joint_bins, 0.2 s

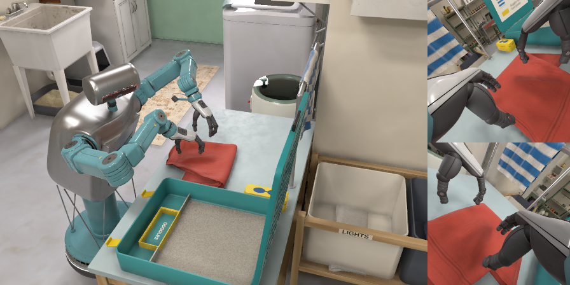R joints 131 30 -86 122 73 -74 81, 524 -4 893, 0 19 -98, 94 33 6, 70, tips 15 4 125, 21 89 125, 4 89 125. L joints 144 57 -100 129 84 -63 65, 531 142 893, -1 -19 -98, -96 28 -4, 70, tips 15 -4 124, 21 -89 125, 4 -89 125. Torso joints 69. Base. Camera 1093 -1264 1893, -28 77 -57, 95 32 -4

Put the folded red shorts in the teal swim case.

126 125 126 124 124 125 137 186 128 128 128 128 128 128 128 128 128 125 122 128 127 123 129 134 185 128 128 128 128 128 128 128 128 128 128 128 128 128
